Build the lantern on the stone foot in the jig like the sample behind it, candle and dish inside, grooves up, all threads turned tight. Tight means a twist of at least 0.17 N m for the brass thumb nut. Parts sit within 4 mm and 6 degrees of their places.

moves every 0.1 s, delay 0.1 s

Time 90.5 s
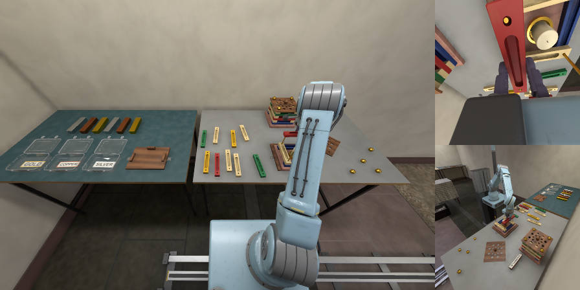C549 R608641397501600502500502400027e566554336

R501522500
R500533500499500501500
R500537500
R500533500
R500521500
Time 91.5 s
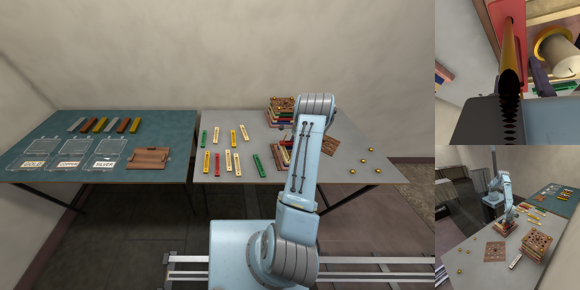C549 R608659398500600501500501400033e569564342

hold
hold
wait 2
R500495500
R499487500
R497472499500499500500
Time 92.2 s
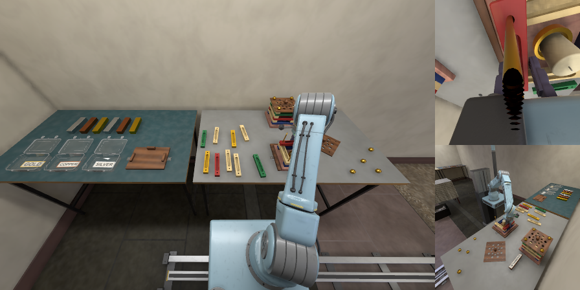C549 R608655398500600501500501400033e568562341

R493459498500497500500
R483453495500493500500e489470481
R472456491499488500500
R459469487499484500500
R450484485500480500500
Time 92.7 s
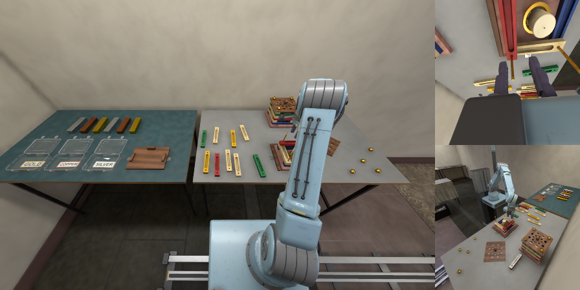C549 R596635394500600500517500401033e560547331

R446500484500478500500
R443510483500477500500
R442515482499477500500
R441516481499476500500
R441516482500477500500
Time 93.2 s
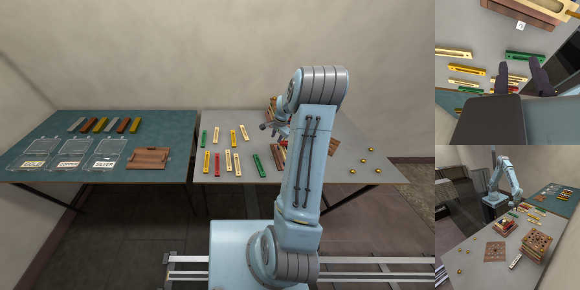C549 R562641383500600500561500420033e548538323

R441516482500477500500
R442516482500477500500
R442516482500476500500
R442516482500476500500
R443516483499477500500
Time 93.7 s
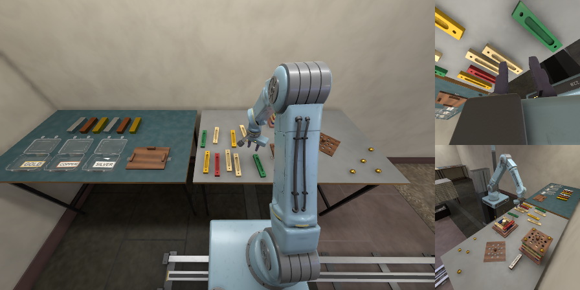C549 R531649374501600501589500454033e535536321

R443516483499477501500
R442516482500477501500
R443515482500478500500
R444515483500479500500
R452514486500484500500
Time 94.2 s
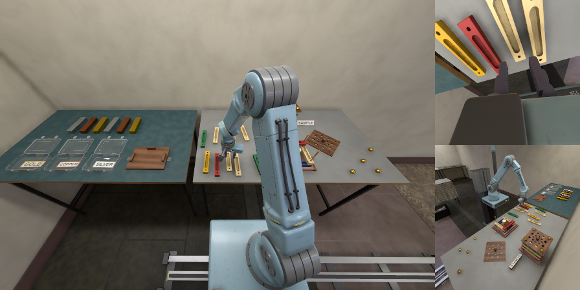C549 R500658364500600500600500494033e520540322

R463510489500489500500
R477506492
R490503496
R498501499500500501500
hold
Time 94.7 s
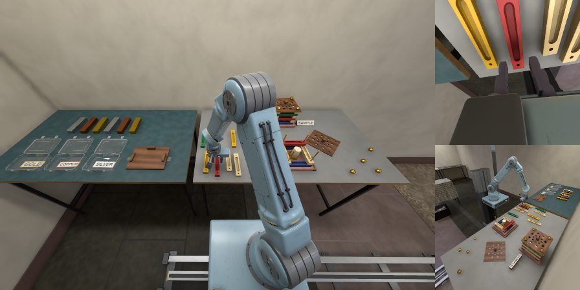C549 R491661361500600500600500501033e513542322

hold
hold
R500503502
R500508505
R500517509
R500523511
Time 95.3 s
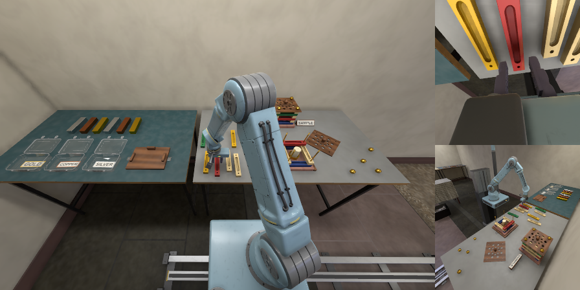C549 R491663363500600500600500501033e513545325

R500524508
R500521505
R500515502
R500509501500500500487
R501504500
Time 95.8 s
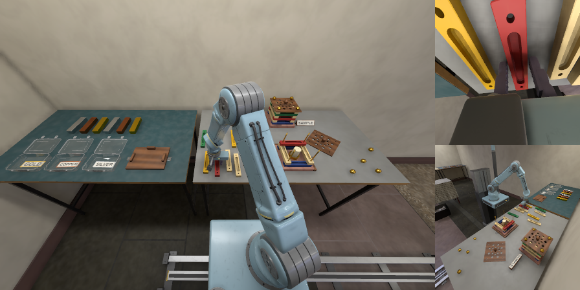C549 R491674366500600500600500501033e511552331

R502501500
hold
hold
hold
R500500499500500500490
